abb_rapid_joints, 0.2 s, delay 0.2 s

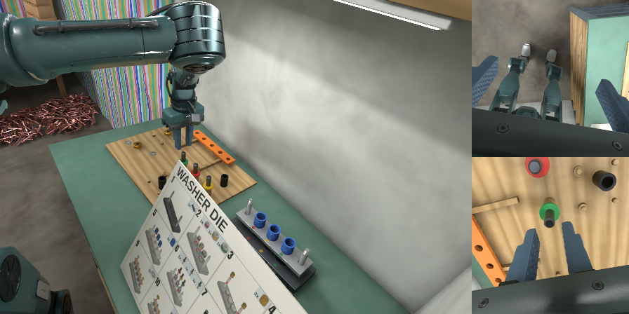R joints 47 105 -81 102 -86 55 -25, 254 -567 129, 1 0 -100, -37 93 0, 27. L joints 116 8 -92 75 114 -98 68, 457 -15 438, 0 0 -100, 0 -100 0, 110. Torso joints 486. Base. Camera -429 -430 637, 72 -33 -62, -33 -94 12
T_ROB_R: MoveAbsJ [46.9,105.1,-81.3,102.4,-86.0,55.1,-24.9], vmax, fine, tool0;
T_ROB_R: g_MoveTo 26.7;
T_ROB_L: MoveAbsJ [115.8,8.0,-92.1,74.7,114.4,-98.1,68.0], vmax, fine, tool0;
T_ROB_L: g_MoveTo 110.0;
Set_torso [486.1];
Set_base [0.0,0.0,0.0];

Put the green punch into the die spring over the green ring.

T_ROB_R: MoveAbsJ [45.5,102.9,-83.2,100.5,-86.7,51.8,-24.8], vmax, fine, tool0;
T_ROB_L: MoveAbsJ [115.8,8.0,-92.1,74.6,114.4,-98.1,68.0], vmax, fine, tool0;
Set_base [-0.2,-0.1,0.0];
